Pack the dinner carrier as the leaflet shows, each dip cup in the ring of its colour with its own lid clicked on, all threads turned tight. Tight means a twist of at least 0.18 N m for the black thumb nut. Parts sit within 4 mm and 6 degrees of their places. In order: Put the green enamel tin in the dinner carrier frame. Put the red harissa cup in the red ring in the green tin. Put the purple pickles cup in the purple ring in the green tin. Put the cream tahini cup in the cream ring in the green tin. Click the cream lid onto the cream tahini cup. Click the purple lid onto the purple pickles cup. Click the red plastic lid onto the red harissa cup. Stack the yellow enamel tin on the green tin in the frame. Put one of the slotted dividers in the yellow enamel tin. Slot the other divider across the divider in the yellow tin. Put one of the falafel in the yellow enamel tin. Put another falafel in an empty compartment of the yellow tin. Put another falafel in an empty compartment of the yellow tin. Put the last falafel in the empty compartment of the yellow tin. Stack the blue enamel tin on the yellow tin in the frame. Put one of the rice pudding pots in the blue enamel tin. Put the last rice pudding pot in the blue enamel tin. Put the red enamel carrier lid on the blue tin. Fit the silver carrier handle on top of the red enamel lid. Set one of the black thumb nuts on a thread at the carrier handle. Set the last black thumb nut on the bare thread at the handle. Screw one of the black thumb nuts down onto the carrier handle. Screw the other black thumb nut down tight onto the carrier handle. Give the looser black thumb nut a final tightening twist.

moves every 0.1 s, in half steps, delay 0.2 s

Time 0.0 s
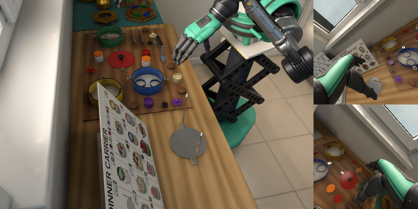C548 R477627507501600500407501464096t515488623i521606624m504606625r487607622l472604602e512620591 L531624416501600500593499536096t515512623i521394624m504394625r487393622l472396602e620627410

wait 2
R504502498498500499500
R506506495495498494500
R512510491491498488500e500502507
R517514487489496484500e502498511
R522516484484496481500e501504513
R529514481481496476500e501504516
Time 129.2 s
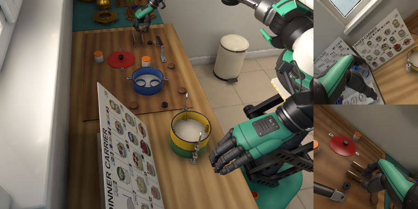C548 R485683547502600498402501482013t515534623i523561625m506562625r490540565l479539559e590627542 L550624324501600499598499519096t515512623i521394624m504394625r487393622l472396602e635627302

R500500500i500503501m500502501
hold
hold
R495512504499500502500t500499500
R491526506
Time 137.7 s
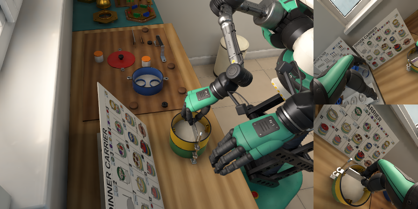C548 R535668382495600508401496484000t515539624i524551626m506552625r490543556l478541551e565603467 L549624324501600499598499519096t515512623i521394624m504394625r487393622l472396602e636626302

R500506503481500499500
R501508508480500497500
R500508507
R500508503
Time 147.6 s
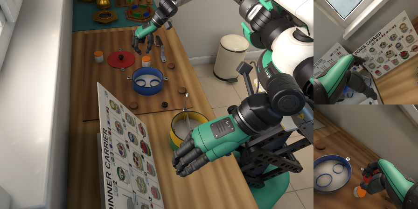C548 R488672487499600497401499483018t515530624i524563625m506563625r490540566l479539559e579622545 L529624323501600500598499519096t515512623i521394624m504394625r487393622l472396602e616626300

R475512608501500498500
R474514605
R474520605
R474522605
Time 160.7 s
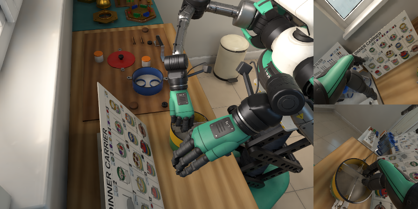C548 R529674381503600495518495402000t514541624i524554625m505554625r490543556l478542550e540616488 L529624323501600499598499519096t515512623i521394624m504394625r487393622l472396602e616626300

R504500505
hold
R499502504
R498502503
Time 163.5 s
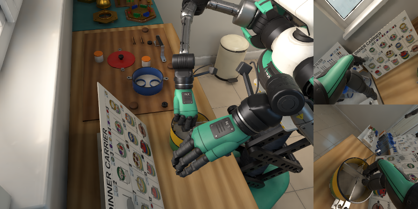C548 R530675382494600494518495402000t514541624i523554625m505554625r490543556l478542550e541613491 L529624322501600500598499519096t515512623i521394624m504394625r487393622l472396602e616626300

R497502498
R498502496
R498500496
R501500496
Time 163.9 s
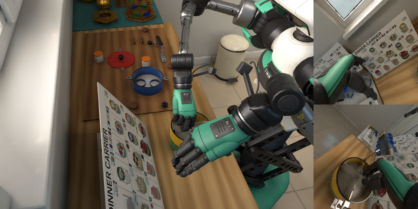C548 R530675382494600494517495402000t514541624i523554625m505554625r490543556l478542550e541613490 L529624323501600499598499519096t515512623i521394624m504394625r487393622l472396602e616626300

R504500495
R505502496
R506502499
R506502502
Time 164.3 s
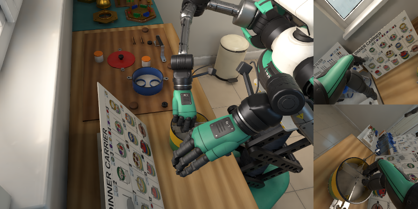C548 R529675381494600494517495402000t513541624i523554625m505554625r490543556l478542550e541613490 L529624323501600499598499519096t515512623i521394624m504394625r487393622l472396602e616626300

R505502504
R505502504
R502504504
R499508504
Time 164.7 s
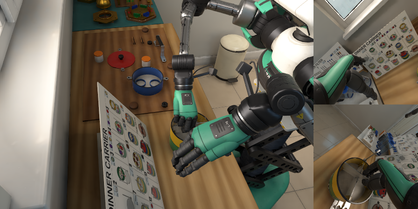C548 R530675381494600494517495402000t513541624i523554625m505554625r490543556l478542550e541613490 L529624323501600499598499519096t515512623i521394624m504394625r487393622l472396602e616626300

R496512502
R500498500
R502496501
hold
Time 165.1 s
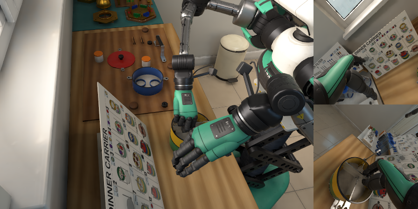C548 R530675382494600493518494402000t513541624i523554625m505554625r490543556l478542550e541614490 L529624322501600500598499519096t515512623i521394624m504394625r487393622l472396602e616626300

Rt502517493i498490496
hold
hold
R497500500
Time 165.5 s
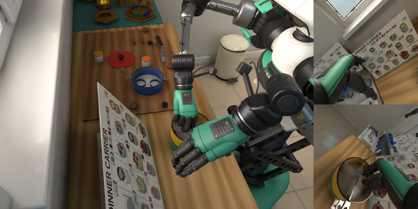C548 R530675382494600494518495402000t513541624i524554625m505554625r490543556l478542550e541614490 L529624322501600500598499519096t515512623i521394624m504394625r487393622l472396602e616626300

R497496500499500504500
R497494500498500509500
R500496500498500509500
R503500500
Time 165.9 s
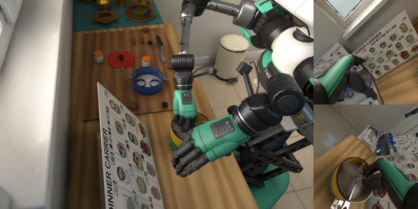C548 R530675382493600493518495402000t514541624i524553625m505554625r490543556l478542550e541613490 L529624322501600500598499519096t515512623i521394624m504394625r487393622l472396602e616626300

R503500502
R500500503
R498500503
R496500505
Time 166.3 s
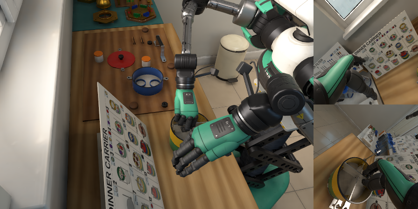C548 R530675382489599493518495402000t514541624i524553625m505554625r490543556l478542550e541612491 L529624323501600499598499519096t515512623i521394624m504394625r487393622l472396602e616626300

R495500504
R494500501
R494502498
R495500496
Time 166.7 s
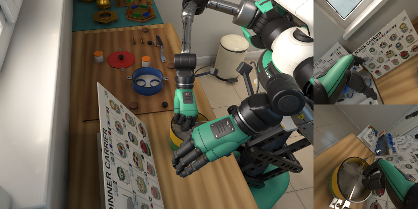C548 R530675382490599493518495402000t514541624i524554625m505554625r490543556l478542550e541613491 L529624322501600500598499519096t515512623i521394624m504394625r487393622l472396602e616626300

R496500495
hold
R499500494
R502500497
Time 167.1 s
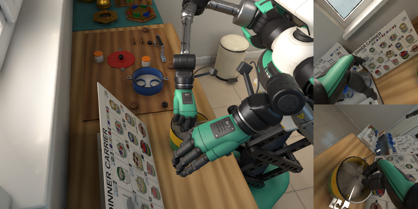C548 R529675382490599493518495402000t514541624i524553625m505554625r490543556l478542550e541613491 L529624323501600499598499519096t515512623i521394624m504394625r487393622l472396602e616626300

hold
R504500501
Rt502519493i497491496
R505502504
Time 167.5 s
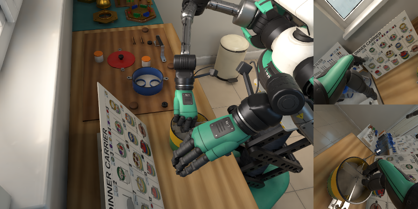C548 R529675381490599493518495402000t514540624i524553625m505553625r490543556l478542550e541613490 L529624323501600499598499519096t515512623i521394624m504394625r487393622l472396602e616626300

R500506503
R496510502
R497514500
R500498500
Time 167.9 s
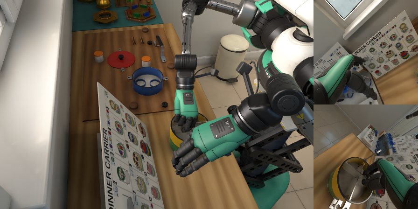C548 R530675382489599493518495402000t513541624i522553625m505553625r490543556l478542550e541613491 L529624323501600499598499519096t515512623i521394624m504394625r487393622l472396602e616626300

hold
hold
hold
hold
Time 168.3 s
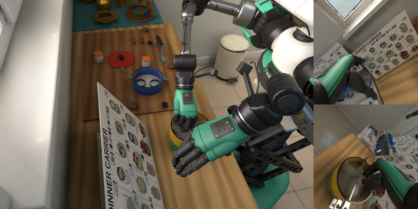C548 R530675382489599493518495402000t513540624i522553625m505553625r490543556l478542550e541613491 L529624323501600499598499519096t515512623i521394624m504394625r487393622l472396602e616626300

hold
R500500500500500503500t503519493i499492497
R502496501497500510500
R506492502497500518500
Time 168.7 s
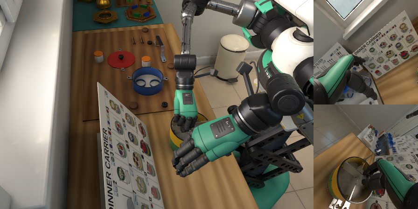C548 R530675382489599493518495402000t513540624i522553625m505553625r490543556l478542550e541613491 L529624323501600499598499519096t515512623i521394624m504394625r487393622l472396602e616626300

R502494504497500515500
R498498503
R494502501
R496502499
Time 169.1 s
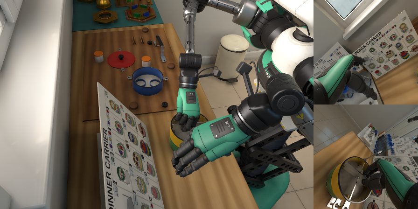C548 R530675382482598492518495402000t514541624i523554625m505553625r490543556l478542550e542610492 L529624323501600500598499519096t515512623i521394624m504394625r487393622l472396602e616626300

R497502498
R498500496
R501500496
R502500497
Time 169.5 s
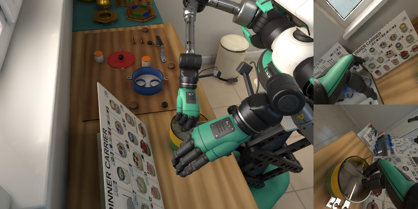C548 R530675382481598491518495402000t514541624i523554625m505554625r490543556l478542550e542610492 L529624323501600500598499519096t515512623i521394624m504394625r487393622l472396602e616626300

R504500498
R506500499
R504500501
R503502502
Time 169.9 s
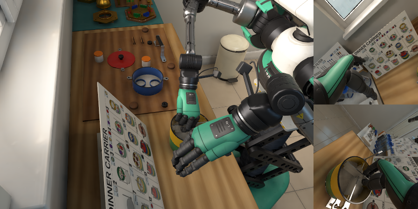C548 R530675382481598491518495402000t514541624i523553625m505554625r490543556l478542550e542610491 L529624323501600499598499519096t515512623i521394624m504394625r487393622l472396602e616626300

R502502504
R501502506
R498502506
R496502505
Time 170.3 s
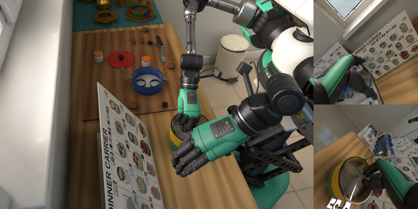C548 R530675382481598491518495402000t513541624i523553625m505554625r490543556l478542550e542610492 L529624323501600499598499519096t515512623i521394624m504394625r487393622l472396602e616626300

R496502502
R496500499
R497504498
R500508497
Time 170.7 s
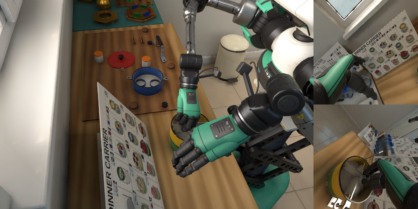C548 R530676382481598491518495402000t514541624i523554625m505554625r490543556l478542550e542610492 L529624322501600500598499519096t515512623i521394624m504394625r487393622l472396602e616626300

R501510498
R501510498e501494496
R501512498
R498512499
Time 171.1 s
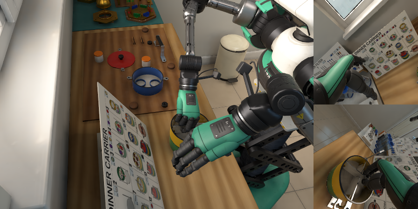C548 R530677382481598491518495402000t514541624i523554625m505554625r490543556l478542550e541611492 L529624323501600499598499519096t515512623i521394624m504394625r487393622l472396602e616626300

R500512500
R500512500
R500512500
hold
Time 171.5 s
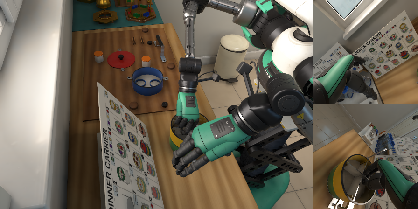C548 R530679382481598491518495402000t514541624i523554625m505554625r490543556l478542550e541611491 L529624323501600499598499519096t515512623i521394624m504394625r487393622l472396602e616626300

R500498500
hold
R500500500
hold
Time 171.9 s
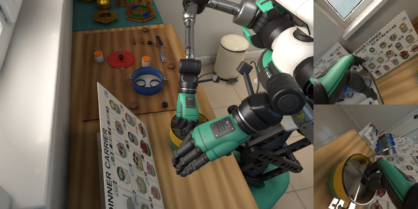C548 R530680382481598491518494402000t514541624i523553625m505554625r490543556l478542550e541612491 L529624323501600499598499519096t515512623i521394624m504394625r487393622l472396602e616626300

hold
hold
Rt502517494i499492497m500490495
Rt501508498i499496499m500496498
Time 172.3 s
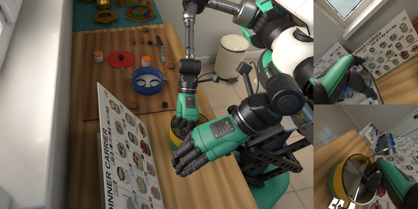C548 R530680382481598491518495402000t514541624i523553625m504554625r490543556l478542550e541612491 L529624323501600499598499519096t515512623i521394624m504394625r487393622l472396602e616626300

Rt500499500i500501500m500501500
hold
Rt500499500i500502500m500502500
R500498500t500498500i500502500m500502500
R500482500t500496500i500504500m500504500
R500460500t501494500i500506500m501504500r500498504l501498502
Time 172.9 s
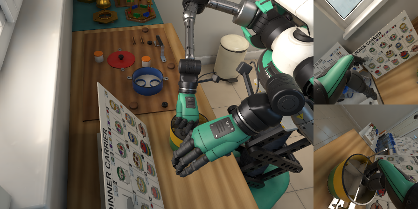C548 R530680382481598491518495402002t513539625i523555625m505555625r490543556l478542550e541612491 L529624323501600499598499519096t515512623i521394624m504394625r487393622l472396602e616626300

R500434500t501496500i501504500r500499503l500498505
R497422508500498500500r500498507l500499504e509474514
R485432531500492500500i501500500r500499504l500499506
R471452553500486500500t501500500m501500500
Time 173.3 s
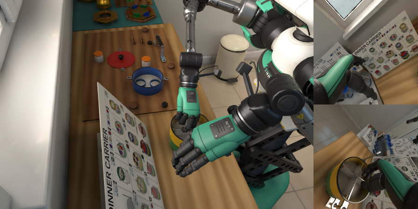C548 R530674382480598491518495402012t514534625i523560625m505560625r490542558l479540553e542610492 L529624323501600500598499519096t515512623i521394624m504394625r487393622l472396602e616626300

R470474557500486500500r500500502l501499504
R477486545502490501500r500500502
R488494523502494501500r500500502
Rr500500502
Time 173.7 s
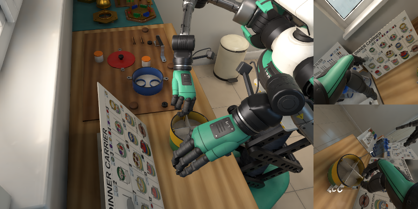C548 R525662391481597489526494404012t515533625i524561625m506560625r490541563l479539559e544610500 L529624323501600499598499519096t515512623i521394624m504394625r487393622l472396602e616626300

hold
Rr500499501
hold
Rt500499500i500502501
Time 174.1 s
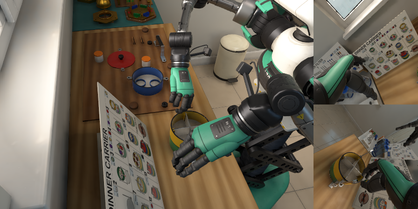C548 R524662393481598489528495404012t515533625i524561625m506560625r490541565l479539559e544611502 L529624322501600500598499519096t515512623i521394624m504394625r487393622l472396602e616626300

Rt500489502i500513503m499493494
Rt500473502i498529503m499482476
Rt500462499i494537499m499483459
Rt500465496i494531495m501492459
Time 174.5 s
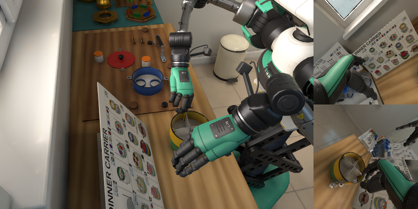C548 R524662393481598489528495404019t515528626i524568627m506556622r490540566l479539559e544611502 L529624323501600499598499519096t515512623i521394624m504394625r487393622l472396602e616626300

Ri494518495m501500476
Ri496508497m501501491
Rm500501496
Ri499500500
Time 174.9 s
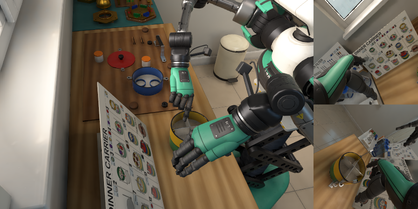C548 R524662393481598489528495404069t515490623i517605624m506543577r490540566l479539559e544611502 L529624323501600499598499519096t515512623i521394624m504394625r487393622l472396602e616626300

hold
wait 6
R490506520500496500500t501509502i500497501
R479514542500490500500t500515502i499492502
R464524565502484501500t500517501i500489501e509532542
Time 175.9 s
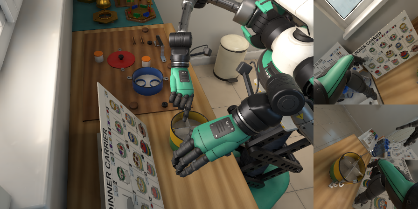C548 R524662393481598489528495404072t515488623i515606624m506544574r490540566l479539559e544611502 L529624323501600499598499519096t515512623i521394624m504394625r487393622l472396602e616626300

R458530581502480501500t500512500i500486501e514532548
R461534590502478501500t500511500i500489500e518536550
R473534594502478501500t500508500i500488500e522534554
R493534597500478503500t500509500i500489500e530530560
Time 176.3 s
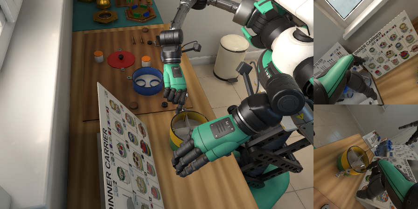C548 R517666404481597488537496407048t515505624i515593625m506544574r490540566l479539559e546617509 L529624323501600500598499519096t515512623i521394624m504394625r487393622l472396602e616626300

R513530597500478503500t500503500i500501500e538520563
R536528593502480501500t500510499i500495500m500500499r500500499l500501499
R552526588502482501500t500502500m501500500r500500501l500501500
R563526583502484501500t500503499i500492499m500500499r500501500
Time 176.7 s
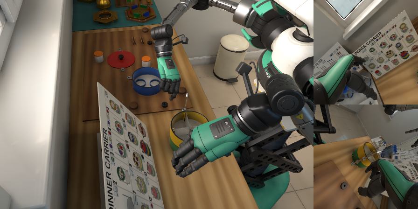C548 R515673423481597485551496414033t515515624i515581626m506544574r490540566l479539559e552623521 L529624322501600500598499519096t515512623i521394624m504394625r487393622l472396602e616626300

R564524582502484501500t500497501i500499500m500500501r500500501l500500501
R562524581502484501500t500498500i500499500
R559526576501486498500i500501500
R542534551501490498500
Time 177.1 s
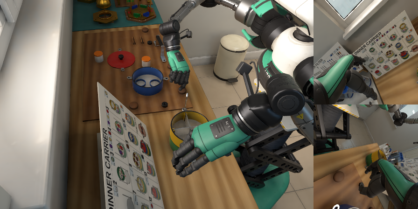C548 R524678438481597483559498419027t515518624i515577625m506544574r490540566l479539559e564626535 L529624323501600500598499519096t515512623i521394624m504394625r487393622l472396602e616626300

R521540525
R505530506
hold
hold
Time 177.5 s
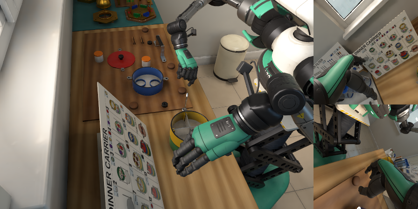C548 R534685451483597482566498425029t515516624i515577625m506544575r490540566l479539560e573629542 L529624323501600499598499519096t515512623i521394624m504394625r487393622l472396602e616626300

hold
hold
hold
hold
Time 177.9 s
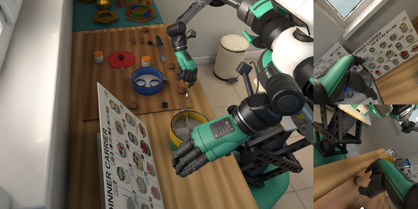C548 R534686451483597482566498425029t515516624i515578625m506544575r490540566l479539560e573629542 L529624323501600499598499519096t515512623i521394624m504394625r487393622l472396602e616626300

R501504498495500506500
R503510500489500514500
R504516501482500521500
R506518502477500528500
R506520502473502530500
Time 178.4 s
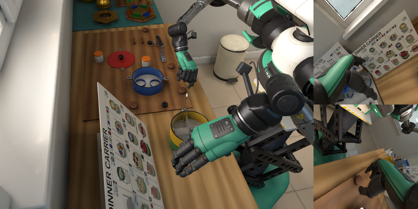C548 R534687451480596481566498425029t515516624i515578625m506544575r490540566l479539560e575630543 L529624322501600500598499519096t515512623i521394624m504394625r487393622l472396602e616626300

R504520501473502530500
R504520501477502528500
R504520501479500525500
R503522500485500517500
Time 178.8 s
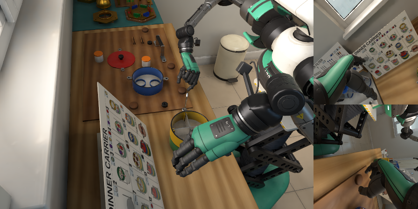C548 R534691451461585464565498424029t515516624i515578625m506544575r490540566l479539560e586631548 L529624323501600500598499519096t515512623i521394624m504394625r487393622l472396602e616626300

R500526500
R500518500498500503500
R500508500
hold
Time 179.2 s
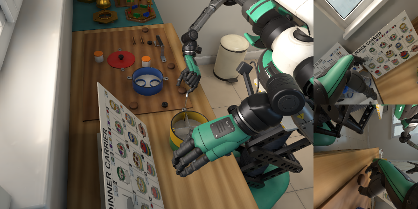C548 R535694450451576456565499424029t515516624i515578625m506544575r490540566l479539560e590631550 L529624323501600500598499519096t515512623i521394624m504394625r487393622l472396602e616626300

hold
Rt500505500i500495500
hold
Rt500505500
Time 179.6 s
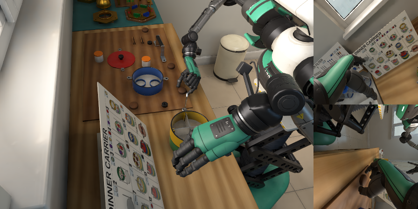C548 R534696450450575456565499424029t515516624i515577625m506544575r490540566l479539560e590631550 L529624323501600499598499519096t515512623i521394624m504394625r487393622l472396602e616626300

Rt500504500i500496500
Rt500504500i500496500
Ri500496500
Rt500501500i500499500
Rt500505499i500495499m500500498r500500498l500500499
